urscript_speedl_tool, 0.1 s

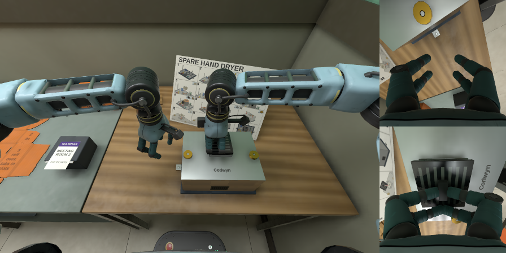R 78 431 276, 3 100 -4, -1 -4 -100, 6, tips 19 -11 106, 19 12 106, -19 4 106, -19 -4 106. L -97 411 255, 0 100 0, -50 -1 -87, 42, tips 18 29 131, 19 -30 131, -19 -29 131, -19 29 131. Base. Camera 1391, 0 78 63, 100 0 0

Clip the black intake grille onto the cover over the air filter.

speedl(in_tool([0.007, -0.002, 0.016, -0.03, 0.04, 0.00]), a=5) # right
rq_move(255) # right
set_thumb([0.000, 0.000, 0.000]) # right
set_index([0.000, 0.000, -0.010]) # right
set_middle([0.000, 0.000, 0.000]) # right
set_ring([0.000, 0.000, 0.000]) # right
speedl(in_tool([0.000, 0.000, 0.000, 0.00, 0.00, 0.00]), a=5) # left
rq_move(159) # left
set_thumb([0.000, 0.000, 0.000]) # left
set_index([0.000, 0.000, 0.000]) # left
set_middle([0.000, 0.000, 0.000]) # left
set_ring([0.000, 0.000, 0.000]) # left
set_base([0.000, 0.000, 0.00])
